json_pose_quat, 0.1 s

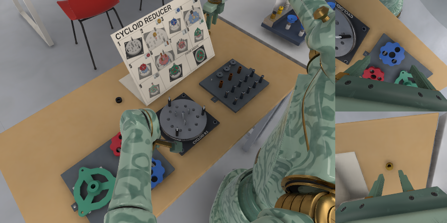R 539 -557 60, -2 0 -100, -25 -97 1, 40. L 460 214 113, 1 0 -100, -6 100 0, 110. Base. Camera 284 407 754, 26 -49 -83, -90 -44 -2
{"right": {"position": [0.539, -0.557, 0.060], "rotation": [0.002, 0.992, -0.124, -0.008], "gripper": 0.040}, "left": {"position": [0.460, 0.214, 0.113], "rotation": [0.004, -0.028, 1.000, -0.002], "gripper": 0.110}, "base": [0.000, 0.000, 0.000]}

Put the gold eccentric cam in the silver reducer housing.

{"right": {"position": [0.545, -0.557, 0.041], "rotation": [0.005, 0.992, -0.126, -0.005]}, "left": {"position": [0.460, 0.214, 0.114]}}
